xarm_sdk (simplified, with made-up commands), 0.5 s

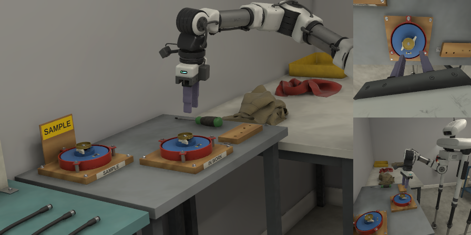R 668 252 148, 14 -1 -99, 30 -95 5, 37. Base. Camera -297 1418 526, 64 -73 -26, -77 -64 -9
arm.set_servo_cartesian([668.1, 251.7, 148.3, 176.9, -7.3, 18.1])
arm.set_gripper_position(290)
base.move(0.0, 0.0, 0.0)

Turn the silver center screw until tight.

arm.set_servo_cartesian([637.7, 234.6, 191.4, 171.4, -18.4, 51.9])
arm.set_gripper_position(543)
base.move(-0.1, 0.0, 0.0)
